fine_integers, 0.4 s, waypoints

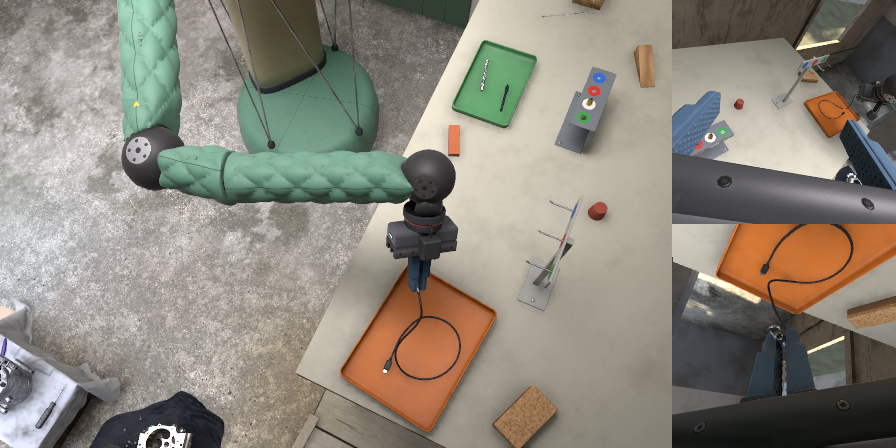R 981 -126 202, 52 -35 -78, 26 93 -25, 6. L 641 367 437, 88 -27 -38, -19 -96 23, 110. Camera 1214 -307 1230, -36 9 -93, 45 89 -9
98122,-12637,20242,2336,25068,-4240,556,64123,36683,43668,23896,-566,15403,11000

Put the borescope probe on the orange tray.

98598,-12813,14634,8142,23673,-2944,582,64167,36683,43674,23891,-571,15421,11000
